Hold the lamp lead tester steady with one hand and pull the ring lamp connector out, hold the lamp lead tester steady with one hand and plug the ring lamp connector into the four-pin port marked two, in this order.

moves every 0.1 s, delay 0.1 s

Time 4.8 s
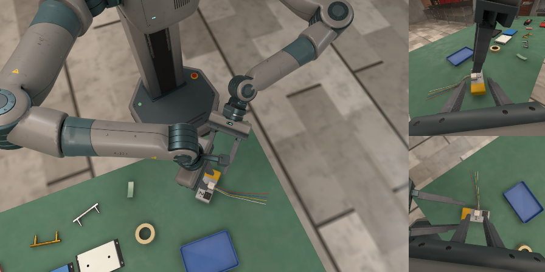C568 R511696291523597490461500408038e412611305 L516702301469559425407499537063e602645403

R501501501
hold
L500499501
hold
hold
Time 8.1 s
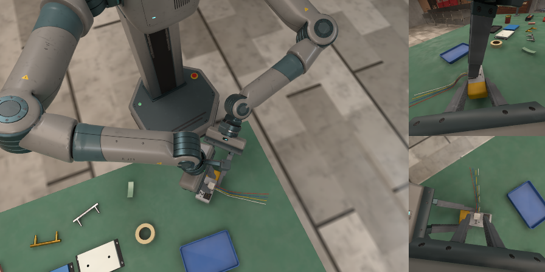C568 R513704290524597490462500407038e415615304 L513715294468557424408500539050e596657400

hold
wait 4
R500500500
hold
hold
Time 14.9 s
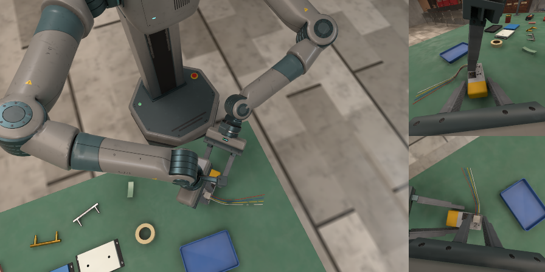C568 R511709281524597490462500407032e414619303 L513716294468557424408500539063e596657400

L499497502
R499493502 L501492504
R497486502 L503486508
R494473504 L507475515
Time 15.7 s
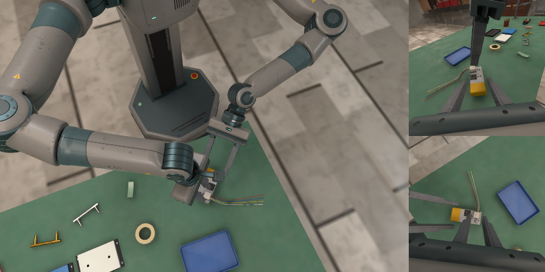C568 R508698282524597490462500407032e410614304 L515705300468557424408500538063e601649403

R494476503 L505478513
R497487502 L502488507
L501494504
hold
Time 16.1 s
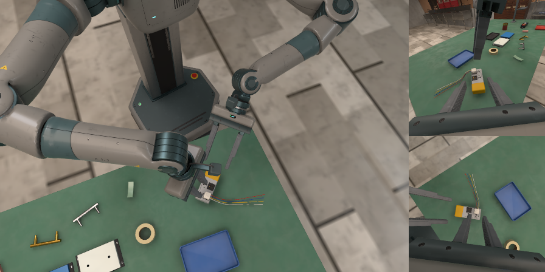C568 R506689283524597490462500407032e407610305 L517697305469557424408500538063e605642406

hold
R500499502
hold
hold
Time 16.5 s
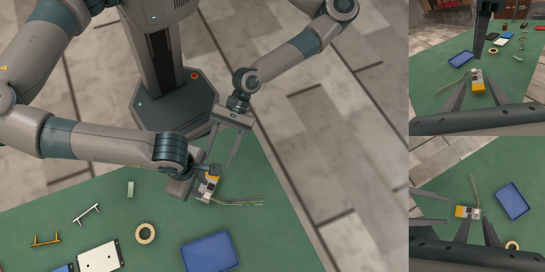C568 R506688283524597490462500407032e407609305 L517696305468557424408500538063e605642406

R500499502
hold
hold
hold
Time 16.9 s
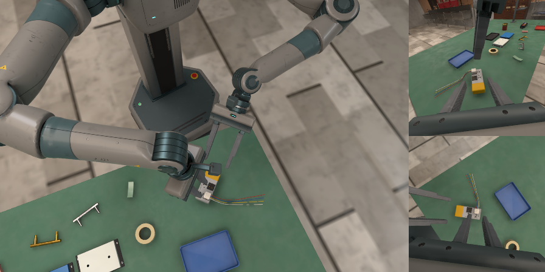C568 R506688283524597490462500407032e407609305 L517696305468557424408500538063e605642406

done
